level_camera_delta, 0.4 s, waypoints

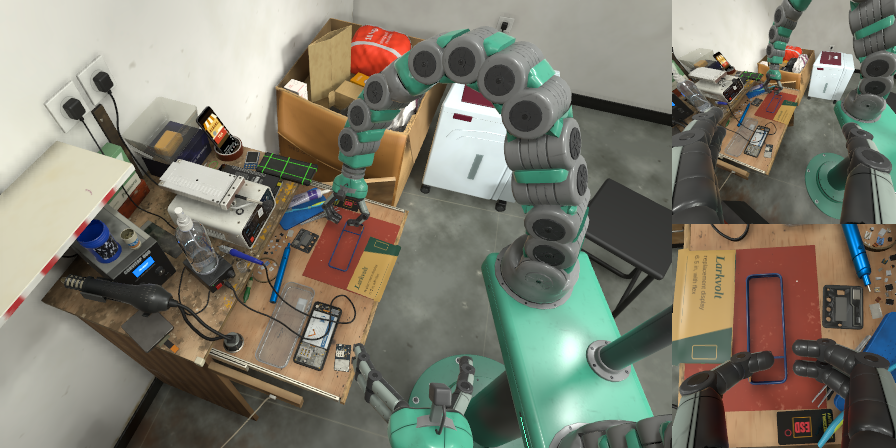R 21 959 659, -16 89 -42, -94 0 35, 17, tips 0 -18 130, 12 16 130, -12 16 130. L 106 581 169, -1 49 87, 100 8 -3, 126, tips 0 75 145, 12 -74 147, -12 -74 147. Camera 1786, 0 83 56, 100 0 0

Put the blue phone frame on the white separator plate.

R499504496507500497501t500500501i500501501m500501501
